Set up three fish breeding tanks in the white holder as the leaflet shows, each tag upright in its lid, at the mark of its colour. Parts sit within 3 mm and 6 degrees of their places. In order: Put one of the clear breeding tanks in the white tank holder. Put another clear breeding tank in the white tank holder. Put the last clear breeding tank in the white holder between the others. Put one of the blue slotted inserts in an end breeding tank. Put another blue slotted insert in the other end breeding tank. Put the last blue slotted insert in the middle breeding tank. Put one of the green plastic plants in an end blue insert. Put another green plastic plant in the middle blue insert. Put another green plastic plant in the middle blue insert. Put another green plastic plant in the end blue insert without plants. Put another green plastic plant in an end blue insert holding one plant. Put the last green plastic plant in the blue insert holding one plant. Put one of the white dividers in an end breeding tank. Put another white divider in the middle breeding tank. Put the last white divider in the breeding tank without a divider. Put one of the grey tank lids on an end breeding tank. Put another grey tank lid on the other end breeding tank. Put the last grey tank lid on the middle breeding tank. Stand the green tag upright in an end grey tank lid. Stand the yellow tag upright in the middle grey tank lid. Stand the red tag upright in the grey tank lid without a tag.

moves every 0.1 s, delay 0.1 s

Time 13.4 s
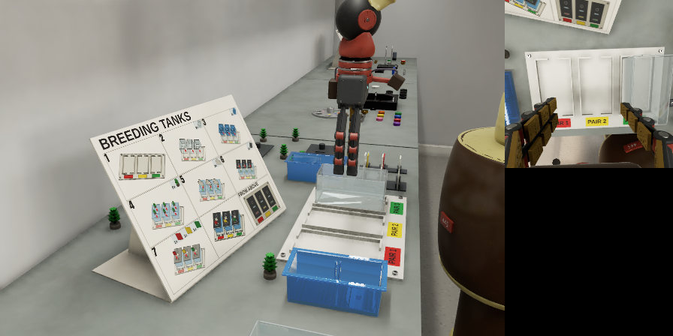C520 R547579475500600502531498595099e616433489

R483498441499499500500
R483499441
R482499441
R482499441498499501500
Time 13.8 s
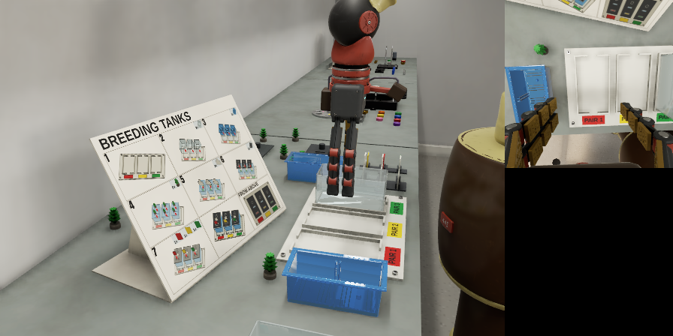C520 R540579449500600502530498595099e609437478

R483499441
R483498441
R483498441
R483499442
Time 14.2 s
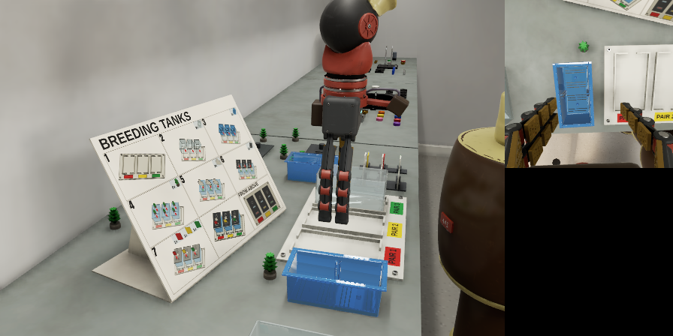C520 R531578420500600502529499596099e600445462

R482499441499499500500
R482499441
R483499441
R484499442
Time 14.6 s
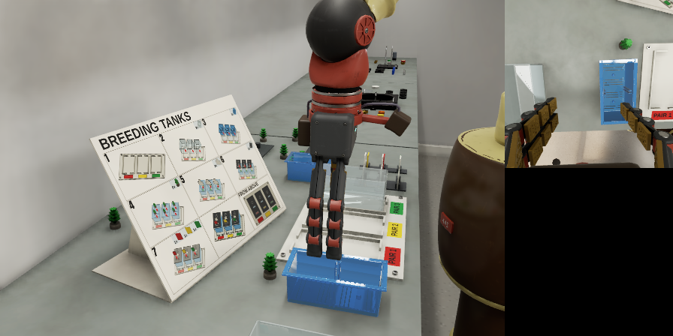C520 R524579394501600502529498596099e593456447

R483499442
R483501444498499501500
R486510452
R490519464
